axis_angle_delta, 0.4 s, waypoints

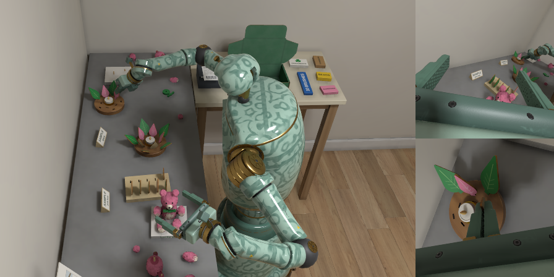R 645 -394 62, 61 -16 -78, -61 -72 -33, 2. L 329 424 292, 80 -59 -8, -59 -81 5, 110. Base. Camera 276 1243 1363, -3 -72 -69, -100 -3 7

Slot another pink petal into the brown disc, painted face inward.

right position: 0.6 -0.5 -0.5; rotation: 0.04 -0.11 0.99 7.6; gripper: 0.0
left position: 0.0 0.0 0.0
base: 0.0 0.0 0.0
